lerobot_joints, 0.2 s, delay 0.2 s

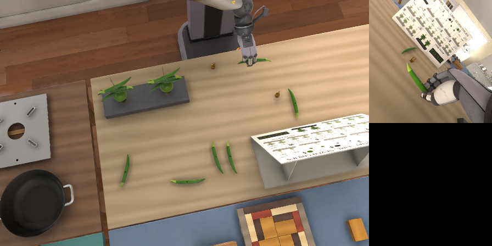R joints 122 30 53 125 -124 -59 110, 464 -6 90, 6 7 -100, 100 -1 6, 6, tips 13 31 104, 20 50 105, 5 48 105, -9 36 47. Torso joints 710. Base. Camera 984 -310 1109, -31 3 -95, 19 98 -3
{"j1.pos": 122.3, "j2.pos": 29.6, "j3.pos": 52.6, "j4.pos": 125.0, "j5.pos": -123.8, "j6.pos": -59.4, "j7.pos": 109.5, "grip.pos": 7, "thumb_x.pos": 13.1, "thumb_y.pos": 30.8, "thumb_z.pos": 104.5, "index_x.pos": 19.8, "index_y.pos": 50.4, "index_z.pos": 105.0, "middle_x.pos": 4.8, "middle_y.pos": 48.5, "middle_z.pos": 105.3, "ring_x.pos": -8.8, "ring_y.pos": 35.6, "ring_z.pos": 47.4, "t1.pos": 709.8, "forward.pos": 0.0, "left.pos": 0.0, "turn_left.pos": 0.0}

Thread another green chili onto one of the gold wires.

{"j1.pos": 134.9, "j2.pos": 49.6, "j3.pos": 46.5, "j4.pos": 124.6, "j5.pos": -112.1, "j6.pos": -54.0, "j7.pos": 83.6, "grip.pos": 0, "thumb_x.pos": 13.9, "thumb_y.pos": 45.3, "thumb_z.pos": 99.1, "index_x.pos": 19.0, "index_y.pos": 44.8, "index_z.pos": 103.6, "middle_x.pos": 4.5, "middle_y.pos": 41.2, "middle_z.pos": 102.2, "ring_x.pos": -8.8, "ring_y.pos": 35.6, "ring_z.pos": 47.2, "t1.pos": 710.0, "forward.pos": 0.0, "left.pos": 0.1, "turn_left.pos": 0.0}
